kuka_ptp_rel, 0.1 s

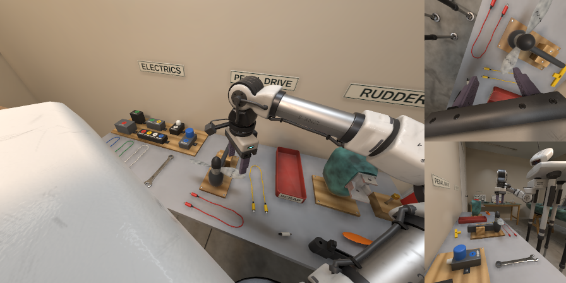R joints 29 111 -72 121 -63 94 -54, 537 225 235, 0 -1 -100, 49 87 -1, 70. Torso joints 600. Base. Camera 233 57 602, 57 51 -64, 67 -74 0

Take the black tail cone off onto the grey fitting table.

PTP_REL {A1 -3.01, A2 -1.09, A3 -0.97, A4 -1.53, A5 -1.89, A6 0.25, A7 4.83}
